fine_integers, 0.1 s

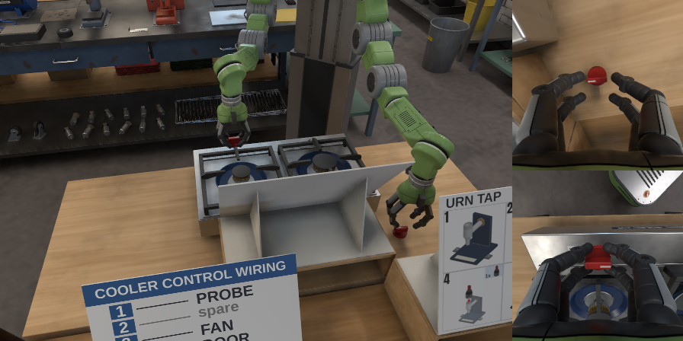R 504 -57 131, 0 0 -100, -65 76 0, 13, tips 19 -13 146, 18 15 145, -18 17 145, -18 -15 145. L 497 517 61, 1 0 -100, -44 90 -1, 37, tips 19 27 146, 18 -26 147, -18 -26 146, -18 27 146. Base. Camera 1320 511 880, -64 -38 -66, -50 86 -1
50389,-5740,13145,-10895,29435,34,1285,1863,-1339,14573,1842,1545,14535,-1842,1672,14520,-1842,-1536,14535,49707,51732,6108,-7096,30563,-80,3702,1858,2658,14621,1842,-2645,14680,-1842,-2635,14642,-1842,2655,14614,0,0,0

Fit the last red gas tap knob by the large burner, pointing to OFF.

50399,-5734,13149,-10896,29435,39,0,1606,1194,13251,2542,-2255,12135,-1142,-2228,12020,-1142,2264,12135,49737,51739,5183,-7635,30485,-63,3740,1832,2619,14630,1842,-2678,14687,-1842,-2607,14641,-1842,2646,14608,8,9,-3
